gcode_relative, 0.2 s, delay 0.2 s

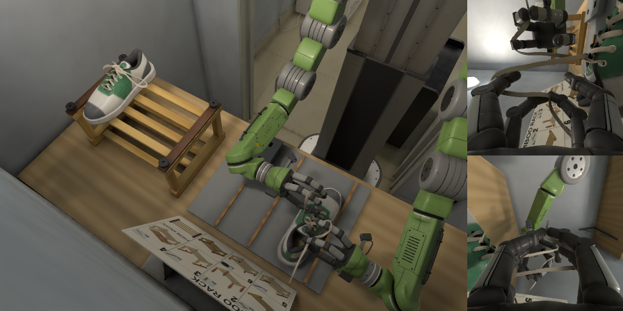R 501 28 191, 2 99 11, 6 -11 99, 0, tips 18 -5 144, 18 10 144, -18 31 146, -18 -37 147. L 587 53 172, -2 -99 15, 5 -15 -99, 68, tips 19 37 146, 18 -47 147, -18 1 139, -18 11 144. Base. Camera 880 50 1024, -39 -30 -87, -55 84 -4

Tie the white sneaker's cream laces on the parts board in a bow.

T1 G91 G1 X13.0 Y-1.7 Z-2.1 A-0.3 B0.7 C0.1 S0.0
T2 G91 G1 X-14.2 Y0.5 Z0.2 A0.0 B0.0 C0.0 S69.2
